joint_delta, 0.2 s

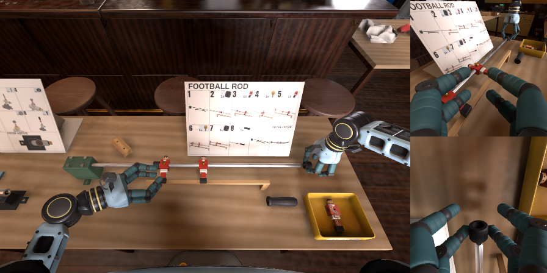R joints 60 71 -87 94 78 -66 -154, 434 -388 81, 0 1 -100, -100 1 0, 50, tips 19 -33 131, 19 33 131, -19 19 134, -19 -20 134. L joints -38 17 11 125 94 -59 7, 346 145 174, 49 -83 -27, -86 -51 0, 22, tips 19 19 131, 19 -19 131, -19 -19 131, -19 19 131. Torso joints 821. Base. Head 0 54. Camera 124 -1 691, 58 0 -81, 0 -100 0

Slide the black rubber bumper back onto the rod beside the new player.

R501494499507492495512501t500500500i500500499m500488497r500512497 L500500500500500500500501i500500500m500500500r500500500 B500500500 E500499
